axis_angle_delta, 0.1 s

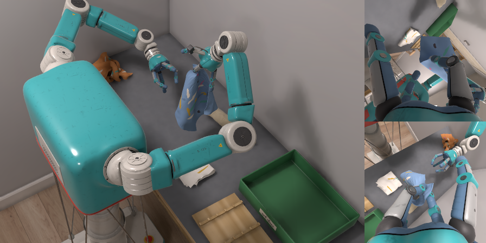R 429 -10 410, -22 53 -82, 96 27 -8, 0, tips 0 -4 124, 76 0 122, 0 5 128, -85 0 118. L 431 159 201, 1 -92 -39, 100 0 0, 36, tips 0 24 123, 95 0 110, 0 -24 123, -96 0 108. Base. Camera -270 -937 1484, 37 53 -76, 83 -55 2

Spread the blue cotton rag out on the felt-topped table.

right position: 0.3 0.0 0.0; rotation: 0.00 0.01 1.00 5.5; gripper: 0.0; thumb: 0.0 1.9 -1.3; index: 0.0 0.0 0.0; middle: 0.0 -3.4 -2.2; ring: -0.1 0.0 0.0
left position: -0.2 -0.5 0.0; rotation: -0.94 0.35 0.00 0.5; gripper: 3.6; thumb: 0.0 0.1 0.0; index: 0.2 0.0 -0.2; middle: 0.0 0.0 0.0; ring: -0.1 0.0 0.0
base: 0.0 0.0 0.0
